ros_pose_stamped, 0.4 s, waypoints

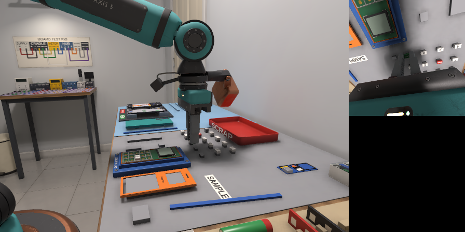R 650 -65 38, 0 0 -100, -11 99 0, 14. Camera 547 -539 211, 12 96 -24, 99 -13 -2
pose: {position: {x: 0.6501, y: -0.0647, z: 0.0377}, orientation: {x: 0.054, y: -0.999, z: 0.000, w: 0.000}}
gripper: {position: 0.0144}

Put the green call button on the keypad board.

pose: {position: {x: 0.5683, y: -0.0884, z: 0.0530}, orientation: {x: 0.054, y: -0.999, z: 0.000, w: -0.001}}
gripper: {position: 0.0126}
